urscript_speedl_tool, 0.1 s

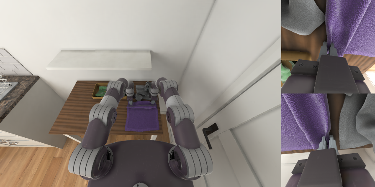R 117 826 536, 0 100 -8, 0 8 100, 12. L -91 826 532, 0 100 -9, -1 -9 -100, 11. Base. Head 0 52. Camera 845, 0 79 61, 100 0 0

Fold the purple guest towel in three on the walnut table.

speedl(in_tool([0.004, 0.000, 0.002, 0.00, 0.00, 0.00]), a=5) # right
rq_move(234) # right
speedl(in_tool([0.000, 0.000, 0.000, 0.00, 0.00, 0.00]), a=5) # left
rq_move(234) # left
set_base([0.000, 0.000, 0.00])
set_head([0.00, 0.00])
